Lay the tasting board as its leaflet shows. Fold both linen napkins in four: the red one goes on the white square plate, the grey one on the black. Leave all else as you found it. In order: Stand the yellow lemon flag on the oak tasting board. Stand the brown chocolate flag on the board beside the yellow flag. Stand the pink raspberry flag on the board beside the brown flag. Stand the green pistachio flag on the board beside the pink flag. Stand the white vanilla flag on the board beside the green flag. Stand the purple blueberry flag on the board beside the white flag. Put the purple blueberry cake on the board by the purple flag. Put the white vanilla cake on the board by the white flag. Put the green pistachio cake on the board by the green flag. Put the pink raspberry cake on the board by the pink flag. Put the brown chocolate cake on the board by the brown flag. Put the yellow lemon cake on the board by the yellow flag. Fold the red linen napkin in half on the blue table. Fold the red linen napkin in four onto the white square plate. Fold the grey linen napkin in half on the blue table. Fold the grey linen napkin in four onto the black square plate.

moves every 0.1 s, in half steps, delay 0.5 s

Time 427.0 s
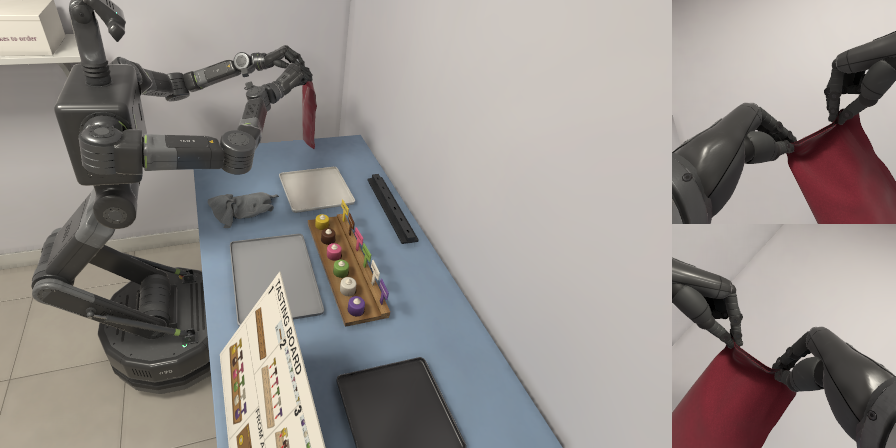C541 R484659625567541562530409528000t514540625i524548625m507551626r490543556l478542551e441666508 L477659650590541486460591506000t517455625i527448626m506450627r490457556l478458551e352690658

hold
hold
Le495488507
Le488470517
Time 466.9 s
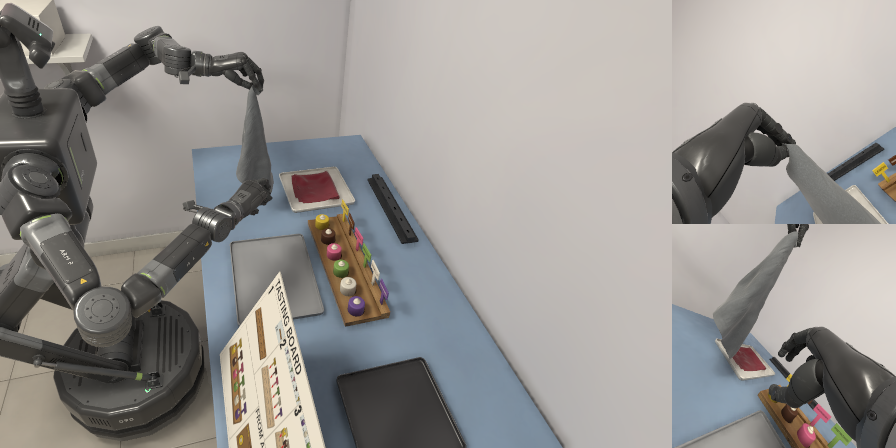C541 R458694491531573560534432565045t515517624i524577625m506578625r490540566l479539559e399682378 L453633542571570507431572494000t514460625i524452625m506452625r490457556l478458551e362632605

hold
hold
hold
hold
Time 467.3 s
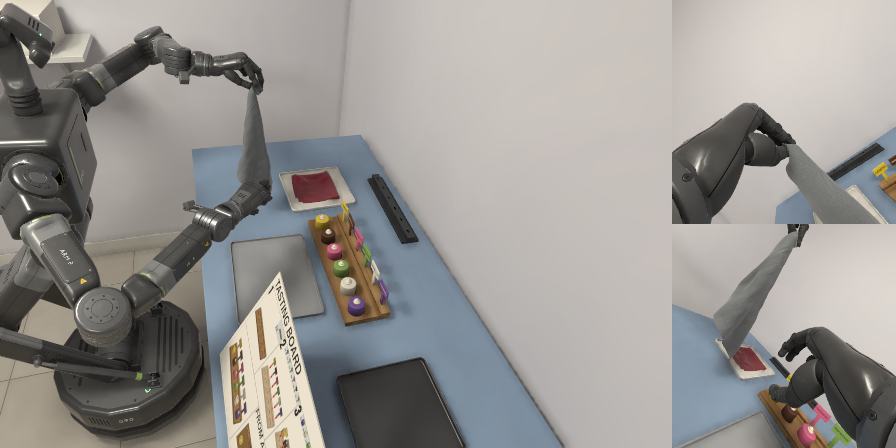C541 R458694491531573560534432565045t515517624i524577625m506578625r490540566l479539559e399682378 L453633542571570507431572494000t514460625i524452625m506452625r490457556l478458551e362632605

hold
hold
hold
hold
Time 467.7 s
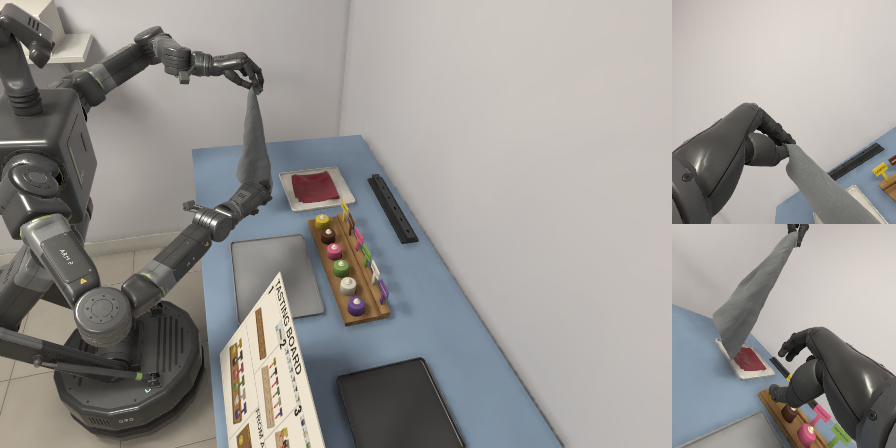C541 R458694491531573560534432565045t515517624i524577625m506578625r490540566l479539559e399682378 L453633542571570507431572494000t514460625i524452625m506452625r490457556l478458551e362632605

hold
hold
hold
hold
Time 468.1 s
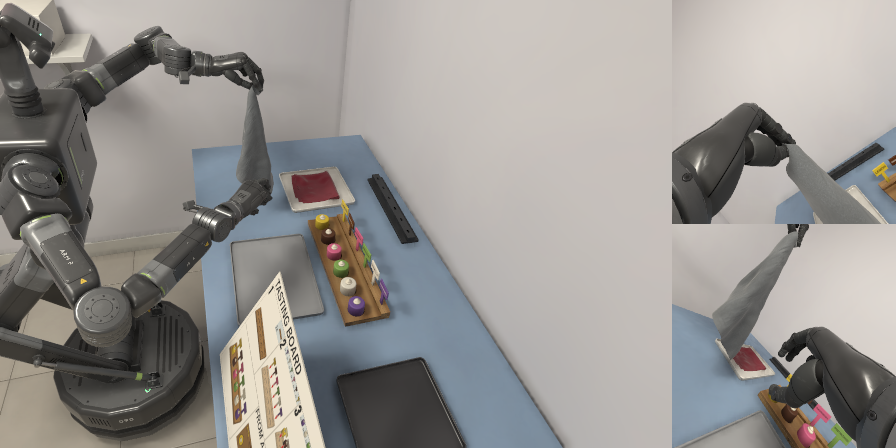C541 R458694491531573560534432565045t515517624i524577625m506578625r490540566l479539559e399682378 L453633542571570507431572494000t514460625i524452625m506452625r490457556l478458551e362632605

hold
R497494501 L496494500
R497482501e497492501 L494482499e512522499
R496464500501500498500e495476502 L494464499e522534494
R498450499e495462502 L496450500e525528489
R498442499e497458503 L497442501e522518484
R497448501e496462505 L497450501e518508484
R497450501e496460505 L499452502e515500485
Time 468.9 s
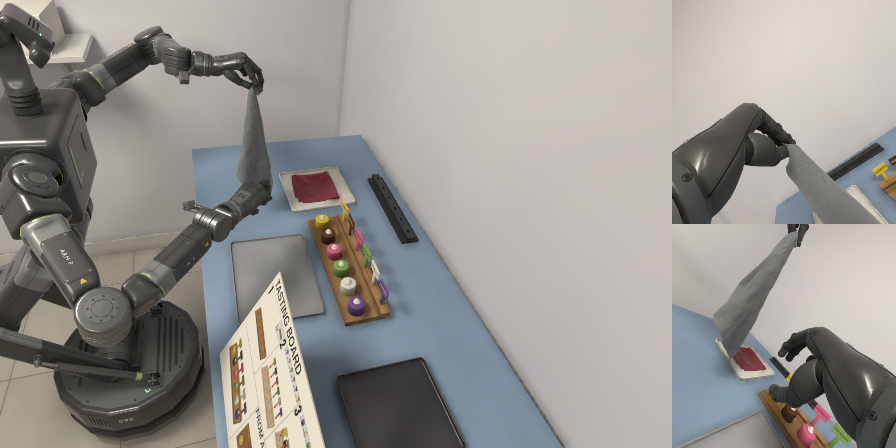C541 R458694491531573560534432565045t515517624i524577625m506578625r490540566l479539559e399682378 L453633542571570507431572494000t514460625i524452625m506452625r490457556l478458551e362632605

R497454501e497460503 L499454502e514496484
R498458499e497464503 L499458502e511496485
R497464501e497468503 L498464499e511498485
R497462501e496468505 L498462499e513502481
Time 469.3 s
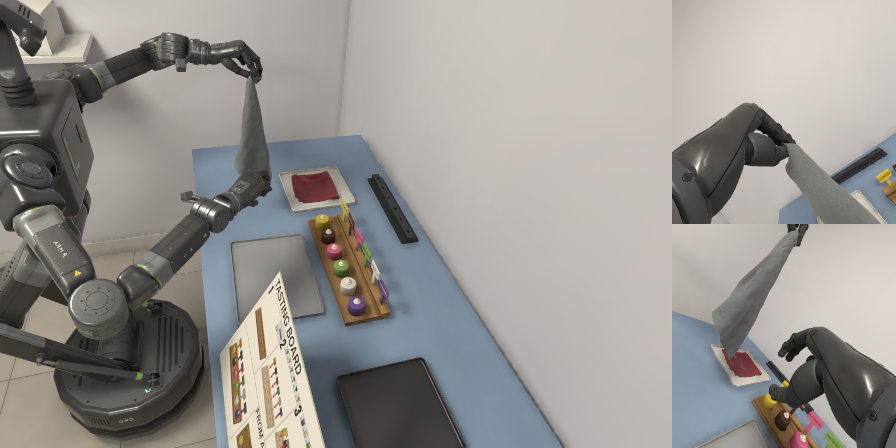C541 R458684491532573561534432565045t515517624i524577625m506578625r490540566l479539559e398675379 L453623542571570507431572494000t514460625i524452625m506452625r490457556l478458551e366637603

R498466499e496470505 L497466501e514508478
R498476499e494478504 L497476501e515518476
Re496494505 L497492501e512524479
Le508516486
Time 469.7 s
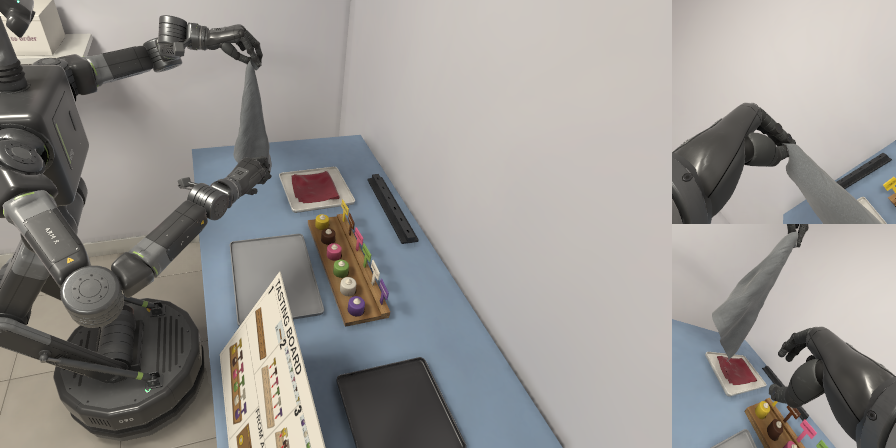C541 R458675491532573561534432565045t515517624i524577625m506578625r490540566l479539559e397667379 L453614542571570507431572494000t514460625i524452625m506452625r490457556l478458551e369636600

hold
hold
R497494501500500500500
hold
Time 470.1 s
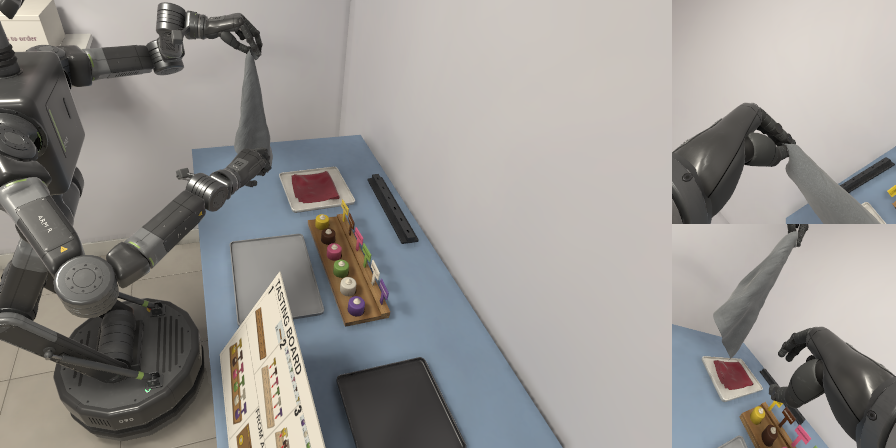C541 R459669491532573560534432565045t515517624i524577625m506578625r490540566l479539559e396661380 L453608542571570507431572494000t514460625i524452625m506452625r490457556l478458551e372638595

hold
R497498501
R495500502499500497500 L496494500
R491502505498500490500 L494490499
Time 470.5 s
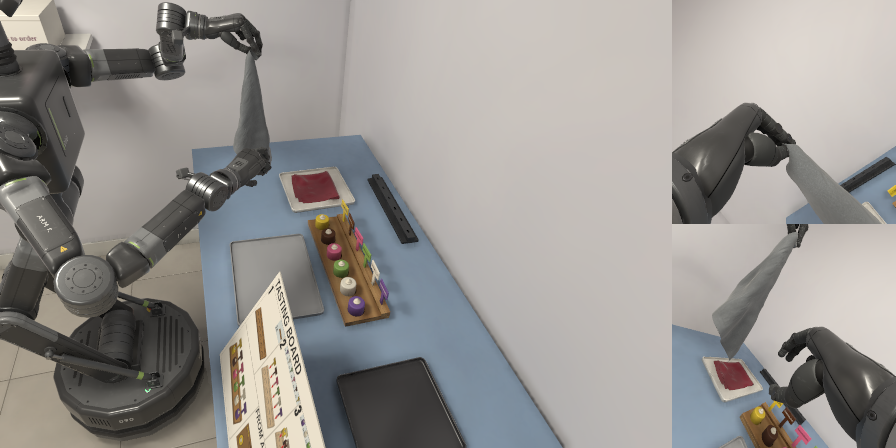C541 R458669491532573561534432565045t515517624i524577625m506578625r490540566l479539559e396662380 L453608543571570507431572494000t514460625i524452625m506452625r490457556l478458551e373640594

R489504510499498482500 L490486498
R488506512499498478500 L487484499
R486508511497498477500 L487480499
R486508511498498475500 L487478499
R485508513497498472500 L487476499
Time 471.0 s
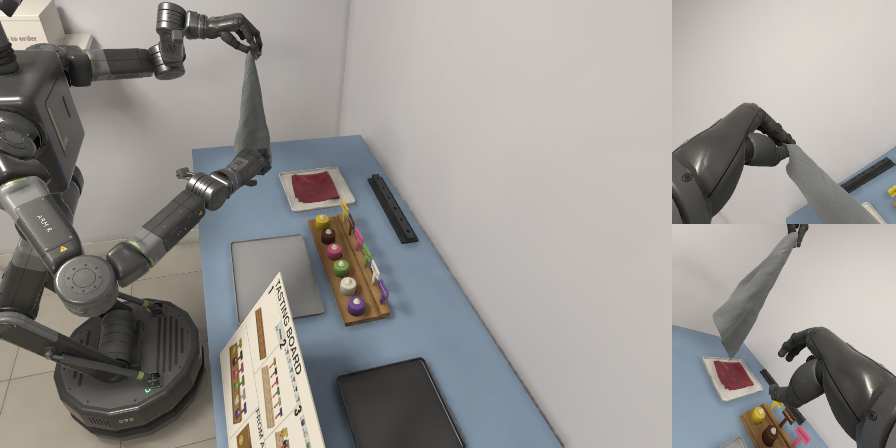C541 R458669491532573560533432565045t515517624i524577625m506578625r490540566l479539559e396662380 L453608543571570507431572494000t514460625i524452625m506452625r490457556l478458551e373640594

R485510515497498472500 L486478498
R484512517496498470500 L486476498
R484512517497498468500 L486476498498500499500
R484512517497498466500 L485476500
